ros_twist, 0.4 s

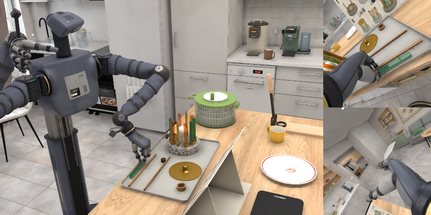R 517 -381 647, 95 29 -13, 30 -95 5, 96, tips 15 -12 123, 21 106 124, 4 106 125, -13 107 122, -28 104 102. L 466 44 31, 1 0 -100, -97 -26 -1, 0, tips 15 -37 124, 16 -56 126, 6 -44 74, -10 -40 66, -22 -39 59. Camera 1409 -892 866, -60 70 -40, 77 63 -6

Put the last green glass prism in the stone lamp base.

right_twist: {linear: {x: 0.000, y: 0.000, z: 0.000}, angular: {x: 0.00, y: 0.00, z: 0.00}}
right_gripper: {position: 0.096}
right_thumb: {thumb_x: 0.000, thumb_y: 0.000, thumb_z: 0.000}
right_index: {index_x: 0.000, index_y: 0.000, index_z: 0.000}
right_middle: {middle_x: 0.000, middle_y: 0.000, middle_z: 0.000}
right_ring: {ring_x: 0.000, ring_y: 0.000, ring_z: 0.000}
right_little: {little_x: 0.000, little_y: 0.000, little_z: 0.000}
left_twist: {linear: {x: -0.024, y: 0.089, z: 0.000}, angular: {x: 0.00, y: 0.02, z: -0.02}}
left_gripper: {position: 0.000}
left_thumb: {thumb_x: -0.003, thumb_y: -0.001, thumb_z: 0.000}
left_index: {index_x: 0.000, index_y: 0.000, index_z: 0.000}
left_middle: {middle_x: 0.000, middle_y: 0.000, middle_z: 0.000}
left_ring: {ring_x: 0.000, ring_y: 0.000, ring_z: 0.000}
left_little: {little_x: 0.000, little_y: 0.000, little_z: 0.000}
